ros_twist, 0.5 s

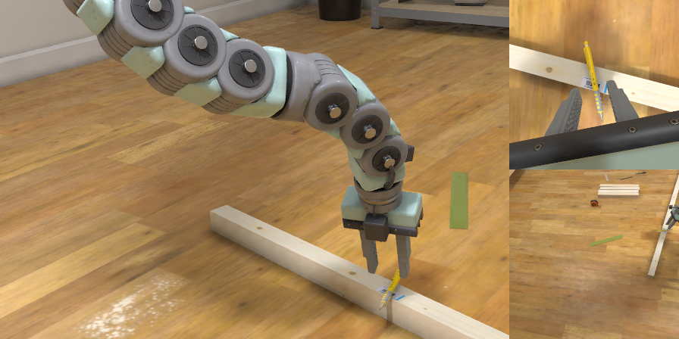R 407 -345 102, 35 -3 -94, -8 -100 0, 39. Base. Camera -722 -531 705, 88 31 -36, 32 -95 -5

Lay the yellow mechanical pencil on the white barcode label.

twist: {linear: {x: -0.055, y: 0.006, z: 0.136}, angular: {x: 0.00, y: 0.02, z: -0.01}}
gripper: {position: 0.077}
cmd_vel: {linear: {x: 0.000, y: 0.000}, angular: {z: 0.000}}
